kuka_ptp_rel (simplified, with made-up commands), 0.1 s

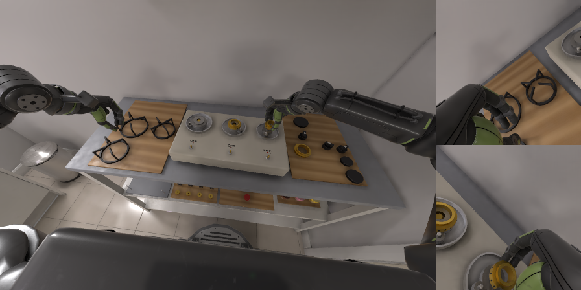R joints 86 48 -88 108 57 -67 57, 531 -161 129, 0 1 -100, 98 18 0, 37, tips 14 20 124, 23 72 125, 6 73 125, -10 43 56, -22 42 51. L joints 76 93 -66 126 75 -67 37, 401 381 195, 0 0 -100, -100 -1 0, 13, tips 15 -33 124, 24 -61 125, 6 -61 125, -10 -40 66, -21 -39 59. Torso joints 434. Base. Camera 95 9 544, 59 6 -80, 10 -99 0

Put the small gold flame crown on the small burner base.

R: PTP_REL {A1 -0.71, A2 -0.15, A3 -0.22, A4 -0.10, A5 -0.85, A6 0.43, A7 0.38}
R: GRIP(22.0)
